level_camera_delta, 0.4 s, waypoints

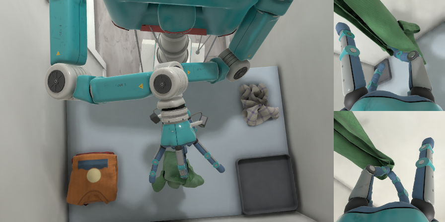R 40 632 -65, 16 25 -95, -9 -96 -27, 0, tips 0 -8 120, 84 0 118, 0 4 117, -75 0 122. L 43 822 8, 18 31 -93, -98 0 -19, 31, tips 0 22 123, 92 0 112, 0 -23 123, -96 0 109. Base. Camera 1932, 0 99 13, 100 0 0

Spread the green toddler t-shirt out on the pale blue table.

R500499501500500500501t500525479i501500500m500471469r500500500 L513508487499515506469t500491496i503500497m500513495r501500500
